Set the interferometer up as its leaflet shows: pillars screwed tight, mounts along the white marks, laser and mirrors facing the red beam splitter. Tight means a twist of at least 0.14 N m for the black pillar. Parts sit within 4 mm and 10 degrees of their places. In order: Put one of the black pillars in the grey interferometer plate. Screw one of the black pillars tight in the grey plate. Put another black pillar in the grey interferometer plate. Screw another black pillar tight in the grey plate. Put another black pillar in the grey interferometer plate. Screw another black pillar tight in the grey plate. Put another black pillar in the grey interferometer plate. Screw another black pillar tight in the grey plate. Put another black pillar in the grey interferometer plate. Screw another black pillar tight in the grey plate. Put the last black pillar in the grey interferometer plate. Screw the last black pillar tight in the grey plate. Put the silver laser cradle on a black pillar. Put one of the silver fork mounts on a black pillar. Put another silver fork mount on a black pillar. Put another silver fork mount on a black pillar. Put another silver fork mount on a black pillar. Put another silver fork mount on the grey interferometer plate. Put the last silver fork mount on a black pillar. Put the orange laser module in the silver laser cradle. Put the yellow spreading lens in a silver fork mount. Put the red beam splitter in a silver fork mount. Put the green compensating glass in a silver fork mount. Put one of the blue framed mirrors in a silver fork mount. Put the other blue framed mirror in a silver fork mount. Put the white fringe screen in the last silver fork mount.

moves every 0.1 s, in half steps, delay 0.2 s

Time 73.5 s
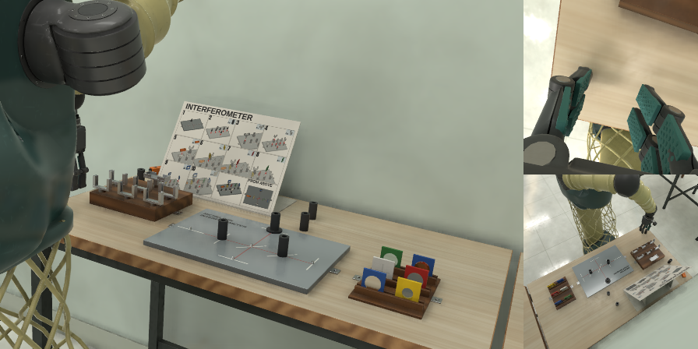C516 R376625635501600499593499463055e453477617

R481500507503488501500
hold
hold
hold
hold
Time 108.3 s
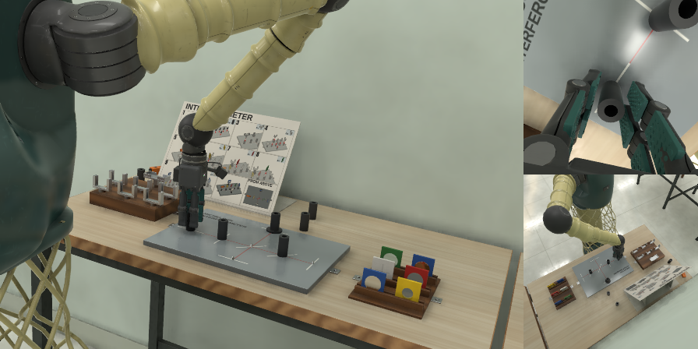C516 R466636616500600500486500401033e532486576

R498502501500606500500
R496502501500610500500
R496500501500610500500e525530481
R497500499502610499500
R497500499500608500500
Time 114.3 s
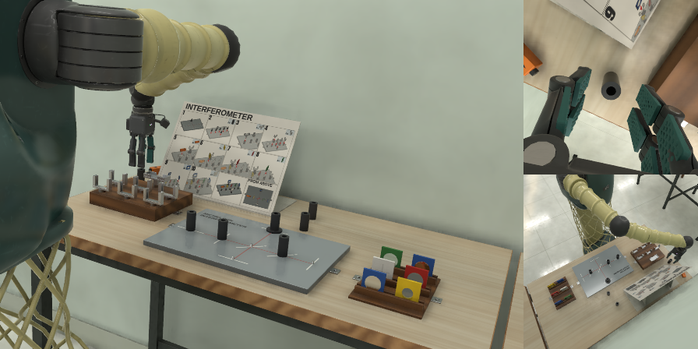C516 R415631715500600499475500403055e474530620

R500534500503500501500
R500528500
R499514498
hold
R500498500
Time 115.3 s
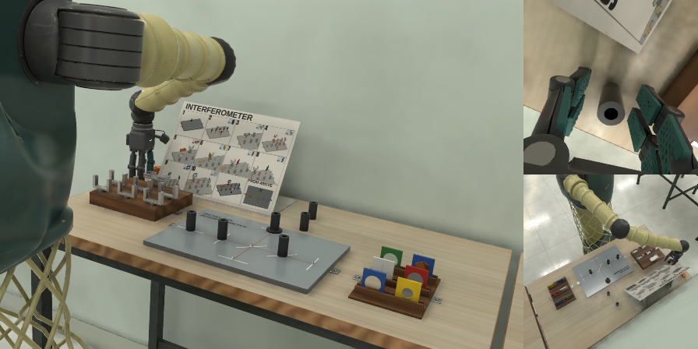C516 R415641715500600500475500403047e473536620

hold
hold
R500496500
R499482498
R499462498
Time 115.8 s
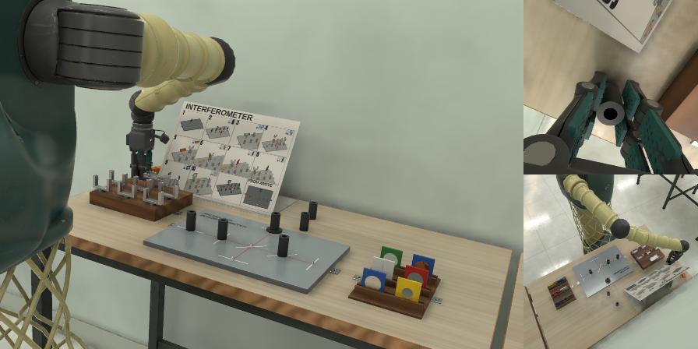C516 R415641715500600500475500403021e473536620

R503440497500498500500
R507424491499496498500
R517416477498490501500
R528420460498480501500
R547438441498470501500
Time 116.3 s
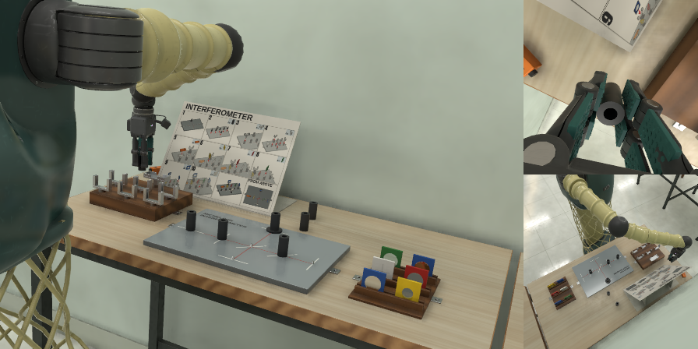C516 R416627713500600501478501403021e477527619

R562458423498460501500
R570480411497454499500
R576494403497452499500
R577502400496450499500
R575502401496448501500
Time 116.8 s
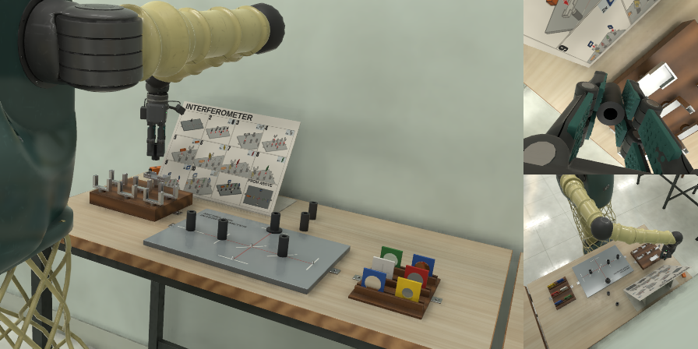C516 R433614691500600502517502401021e506512605

R576502403498448501500
R577502400497450499500e589494422
R577500400497450499500e587498416
R577500400497448499500
R577500400497448499500
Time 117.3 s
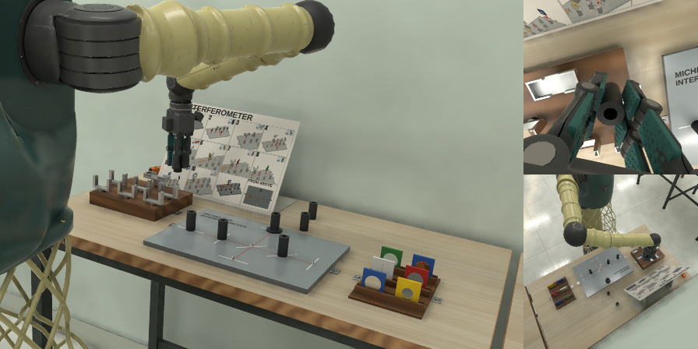C516 R454614664500600502561501421021e531509584

R575502401496450499500
R576502403496450499500
R578502402497448499500e567502391
R577502400498448501500
R577500400498448501500
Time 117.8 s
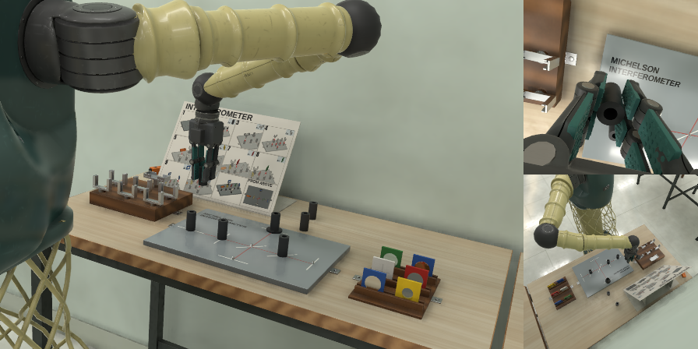C516 R475614637500600501591500458021e550508557

R575500401497450499500
R573502402499450498500
R572504404499450498500e535520373
R570508409497454499500e530524375
R559518422497460499500e519526393
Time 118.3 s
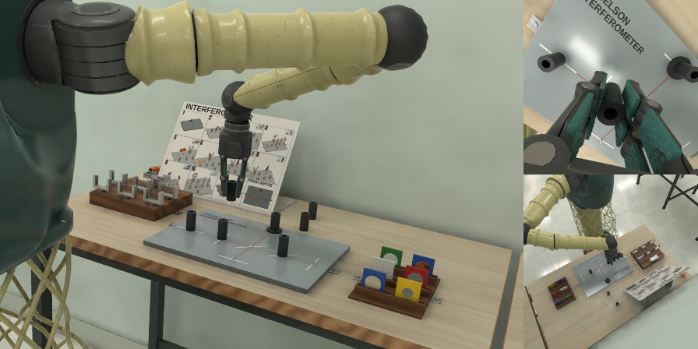C516 R495614610500600501600500505021e563510522

R548526438497466499500
R529530462497478499500
R513528483500490500500
R504520492
hold
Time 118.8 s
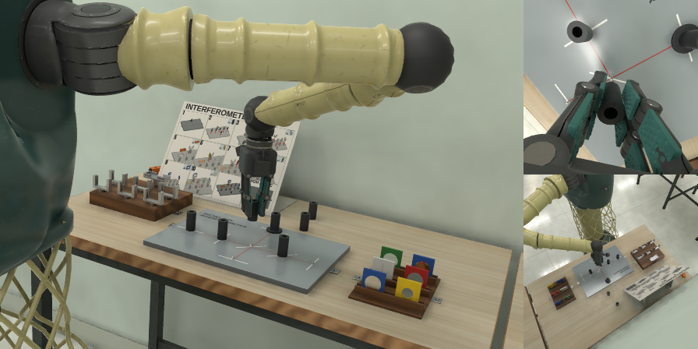C516 R506621596500600500595500531021e566516503

hold
hold
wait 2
R498498501
R496498501
hold
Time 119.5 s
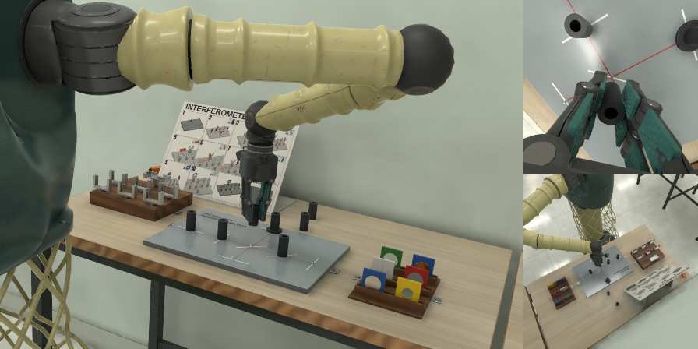C516 R506622595500600500595500531021e566516503

hold
hold
R500516500500494500500
R502534499500488500500
R502546499500486500500
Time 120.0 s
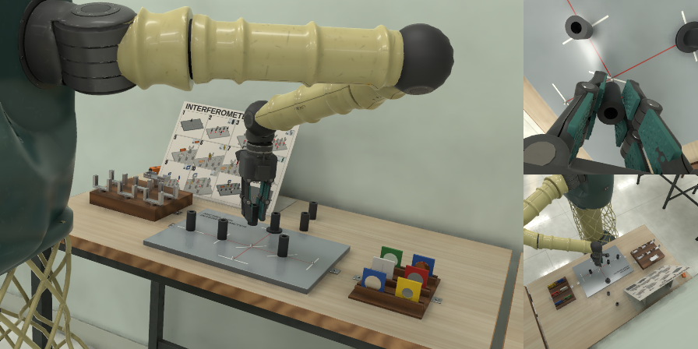C516 R506622596500600500595500532021e566516504

R500548500500488500500
R499538498
R498526501
R499520498
R499518498502508499500
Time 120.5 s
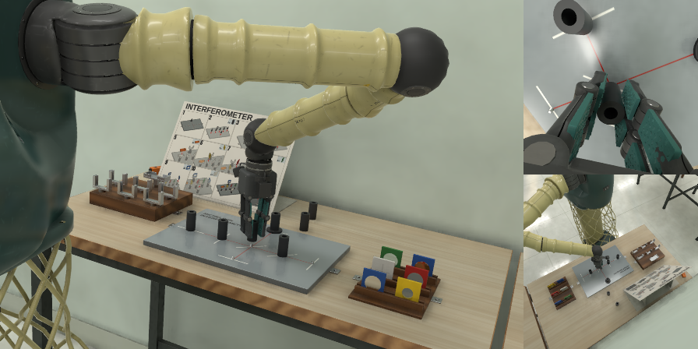C516 R507633596500600500592500540021e566518508

R498510501502544499500
R500506500500582500500e501516496
R498506501500600500500
R498506501500604500500
R498506501500604500500
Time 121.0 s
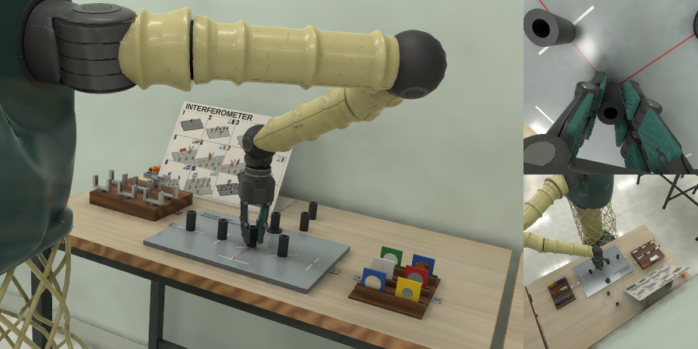C516 R507636595500600500600500499021e566520509

R498506501500604500500
R498506501501604502500e502514493
R498506501501604502500
R498506501500604500500
R498506501502604499500
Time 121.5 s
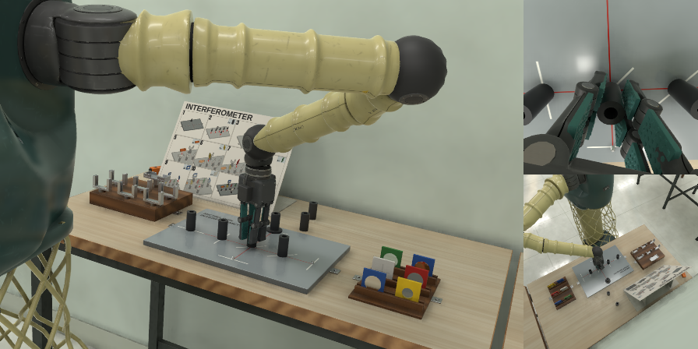C516 R507636595500600500563500422021e566521508

R496506501502604499500
R496506501500604500500e499514492
R496506501503604501500
R496506501502604499500
R496506501500604500500
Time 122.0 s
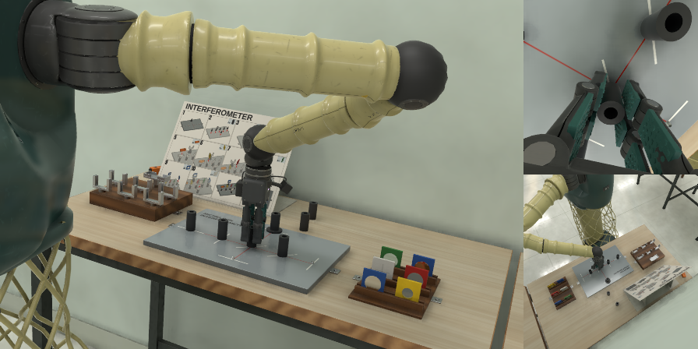C516 R507636595500600500469500405021e566524507

R496506501500604500500e501512496
R496506501500604500500
R496506501502602499500
R497506503502604499500
R497506503500604500500
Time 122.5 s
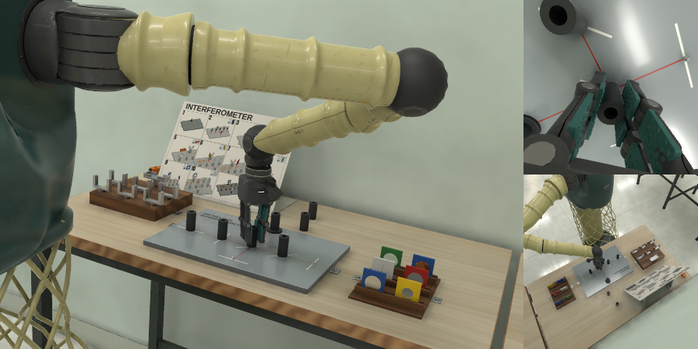C516 R507636595500600500404500473021e566526505

R497506503500604500500e499514498
R497506503500604500500
R499504503500604500500
R499504503500604500500
R499504503500604500500
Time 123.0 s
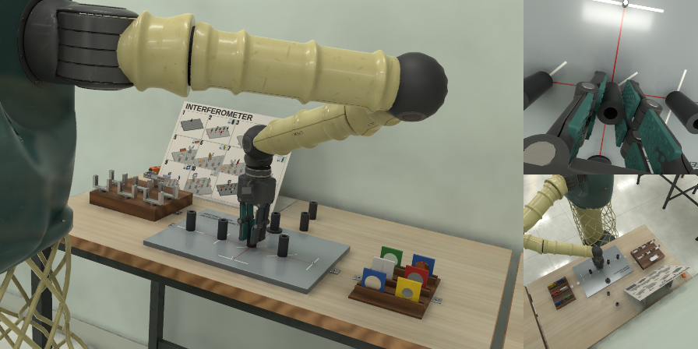C516 R507636595500600500431500572021e566528504

R499504503500604500500
R499504503500604500500e499512498
R499504503500604500500
R498504501500604500500
R498504501500576500500
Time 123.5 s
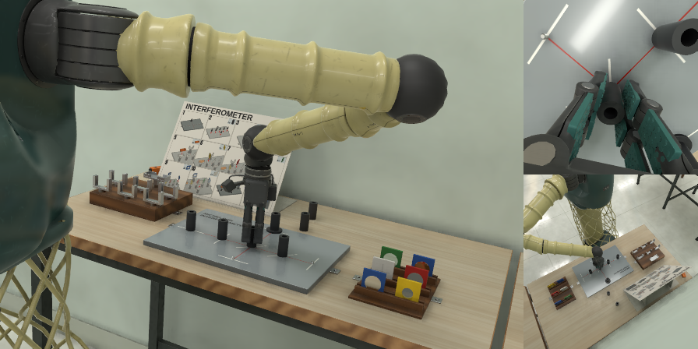C516 R507636595500600500522500598021e566529504

R498504501500534500500
hold
hold
R498502501500502500514
R498498501500494500513
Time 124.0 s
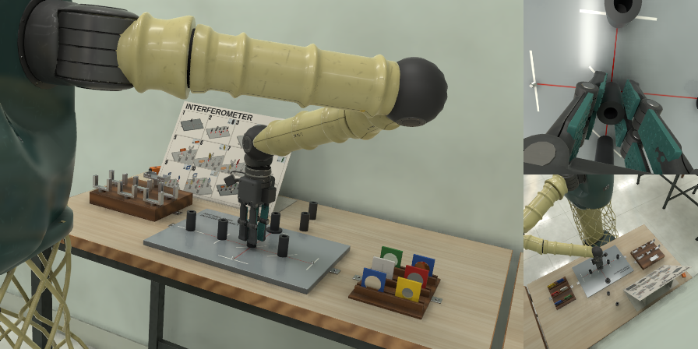C516 R507636595500600500562500579021e566530504

R498496501500458500500
R498496501500420500500
R498498501500404500500e501500497
R498500501500402500500
R500500500500402500500
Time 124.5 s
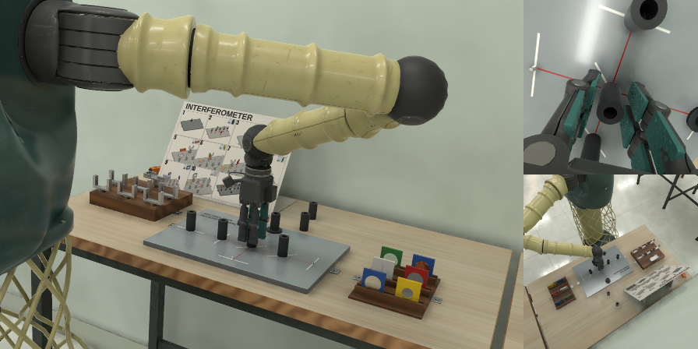C516 R507636595500600500525500597034e566529504

R501498502502400499500
R497500499500400500500
R497498499500402500500
R500500500500402500500e500498500
R500500500500402500500
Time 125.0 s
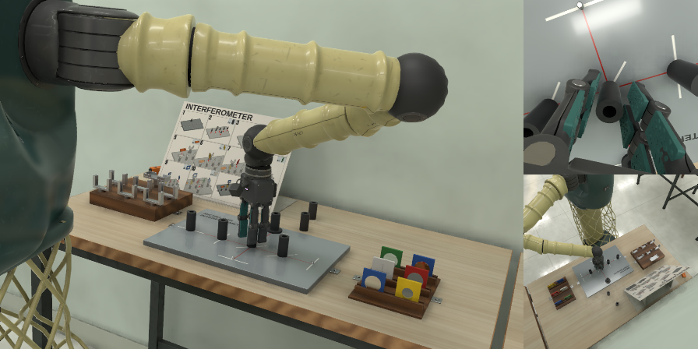C516 R506636595500600500436500577034e566527505

R499500498500400500500
R498498501500400500500
R498498501500402500500e499500503
R498498501500402500500
R500500500500402500500
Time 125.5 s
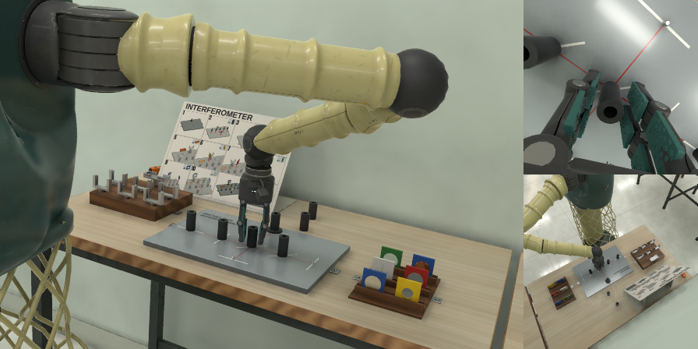C516 R506636595500600500400500492034e566526505

R500500500502402499500
R500500500500400500500
R500498500499400498500e498496507
R498498501499402498500
R497500499500402500500
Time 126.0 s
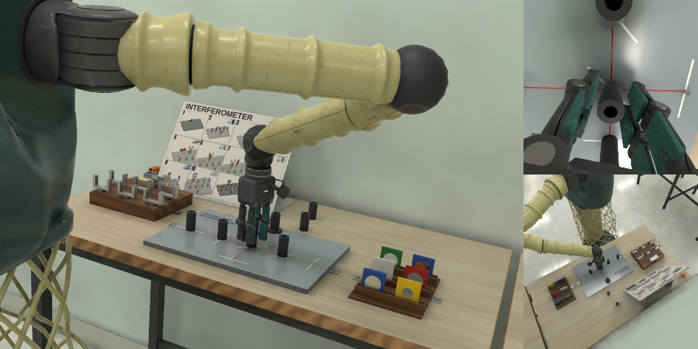C516 R507636595500600500440500420035e566524506

R498500501500402500500e499498503
R498498501500402500500
R499500498500400500500
R500498500500400500500
R498500501500402500500
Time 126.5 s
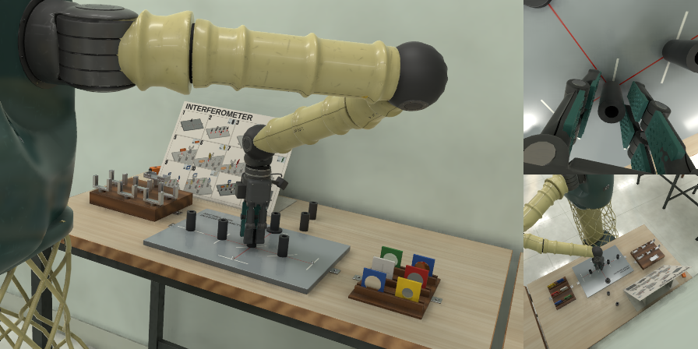C516 R507636595500600500539500408034e566522507

R498498501500402500477e499494504
R500500500499454498500
R500500500500536500500
R498500501500586500500
R498500501500598500500e502510495
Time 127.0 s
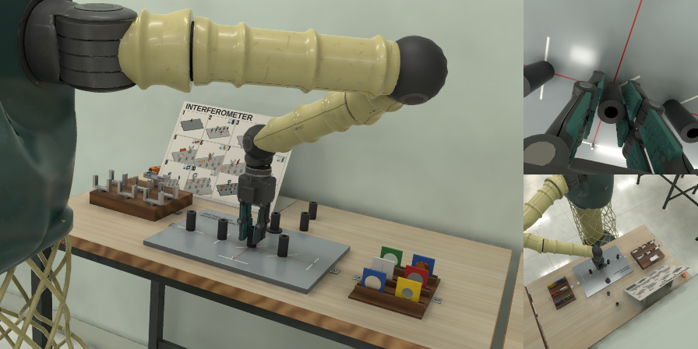C516 R507636595500600500587500450021e566521508

R498500501500600500500
R498500501500600500500
R498500501500598500500e498508494
R498500501500598500500
R498500501500600500500
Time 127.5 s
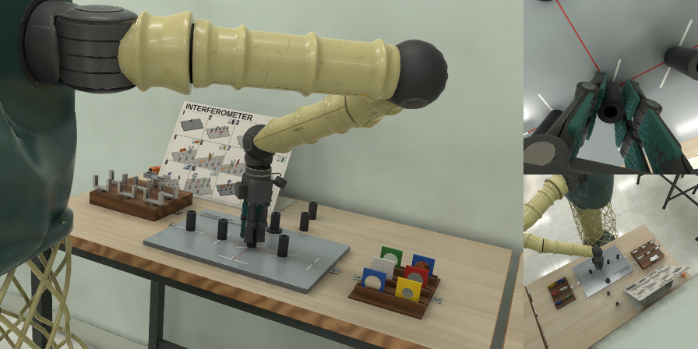C516 R507636595500600500512500401021e566523507

R498500501500600500500
R498500501500598500500e500512494
R498500501500598500500
R498500501500600500500
R498498501500600500500
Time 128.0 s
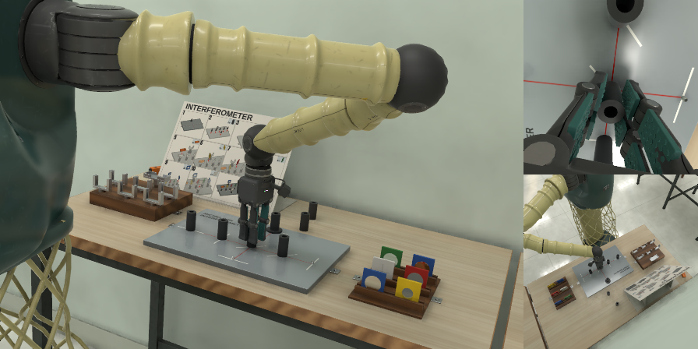C516 R507636595500600500426500433021e566525506

R496498501502598499500
R496498501502598499500e500510494
R498498501500600500500
R498498501500600500500
R496498501500598500500
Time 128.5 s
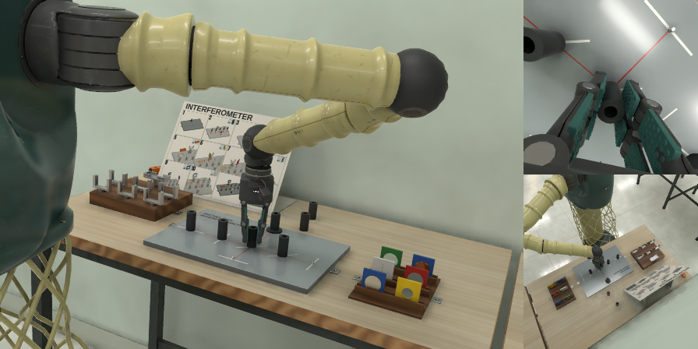C516 R507636595500600500402500522021e566527505

R496498501500598500500
R496498501500598500500e501508496
R496498501500600500500
R496498501502600499500
R496498501500598500500
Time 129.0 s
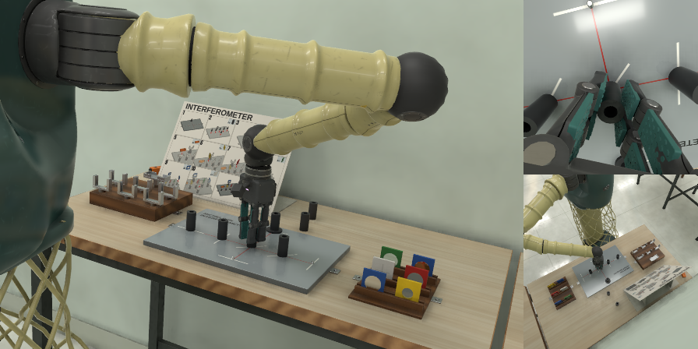C516 R507636595500600500461500592021e566528504

R496498501500598500500
R496498501500600500500e500512494
R496498501501588502500
R496498501500548500500
R496498501500514500500
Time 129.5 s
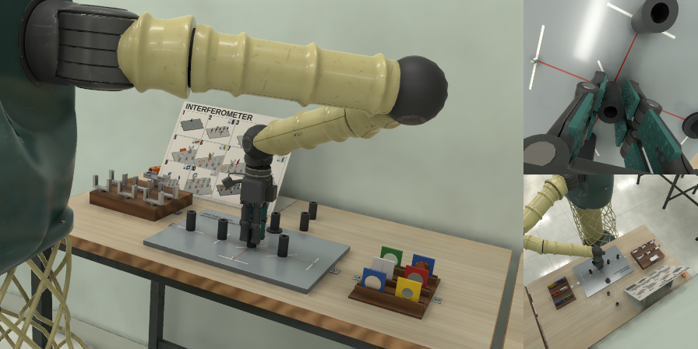C516 R507636595500600500551500586021e566530503

hold
hold
R496498501500456500515
R496498501500414500513
R496498501501400502500
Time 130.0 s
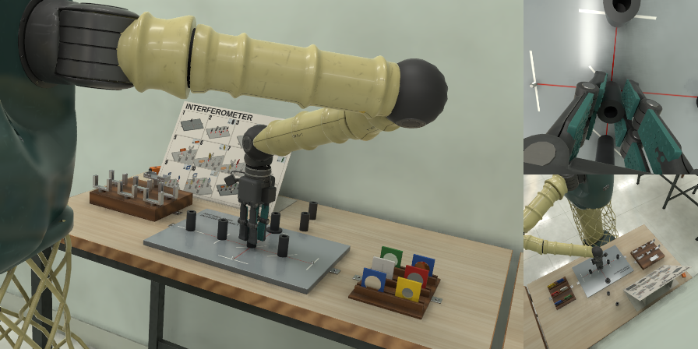C516 R507636595500600500559500581021e566530504

R499500498501400502500
R500498500500402500500e500500500
R500500500500402500500
R498500501500400500500
R498498501500400500500
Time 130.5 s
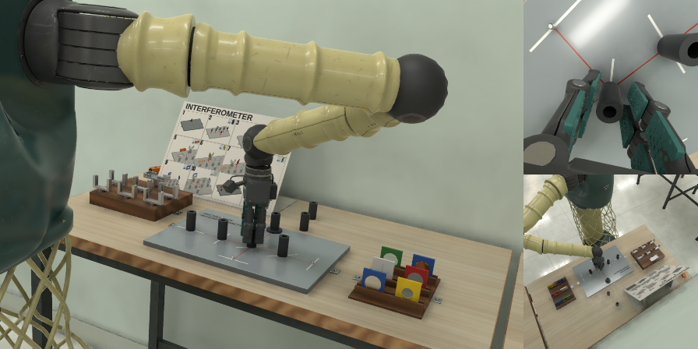C516 R506636595500600500469500595034e566528504

R498498501500402500500
R499500498500402500500
R500500500502400499500e500496500
R500500500502402499500
R500498500500402500500
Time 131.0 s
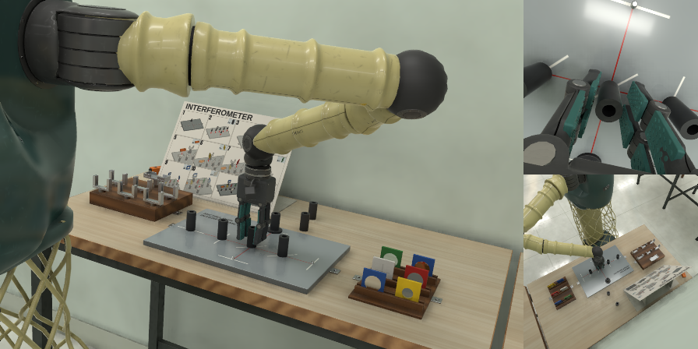C516 R506636595500600500405500530034e566526505

R498498501500400500500e500498500
R498498501499402498500
R499500498499402498500
R500500500500400500500
R498500501500400500500
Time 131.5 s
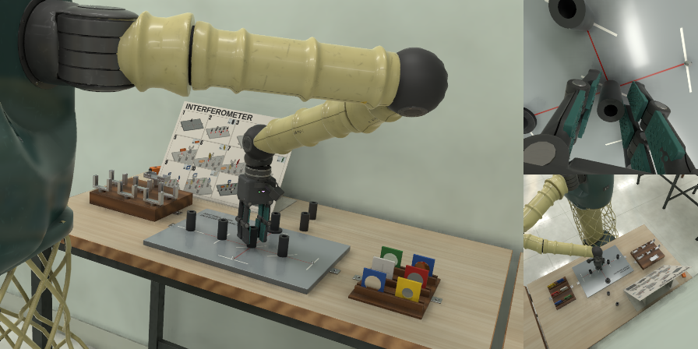C516 R507636595501600500420501440034e566525506

R498498501500402500500e499498503
R497498499500402500500
R500498500500402500500
R500500500499402498500
R498500501499400498500e497496503
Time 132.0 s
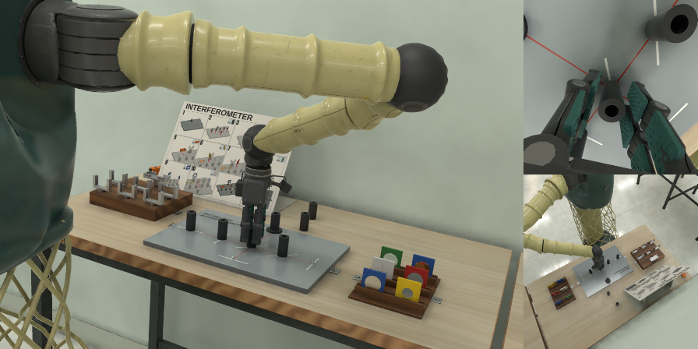C516 R506636595500600501502501400034e566523507

R498498501500400500500
R500498500500402500500
R500498500500402500478
R497500499500454500500
R498500501500536500500e501508497
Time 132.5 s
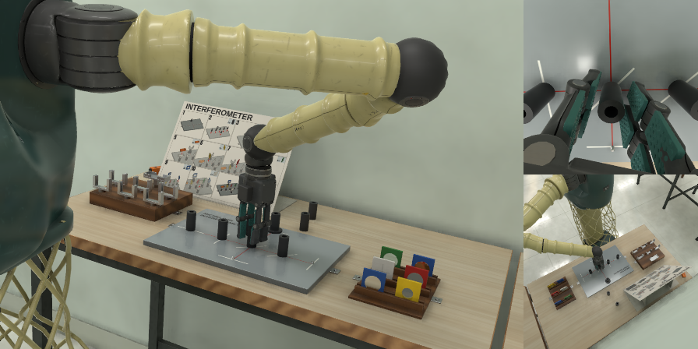C516 R507636595500600501577500436034e566521508

R498500501500586500500
R498500501500600500500
R498500501500600500500
R498500501500598500500
R498500501500598500500
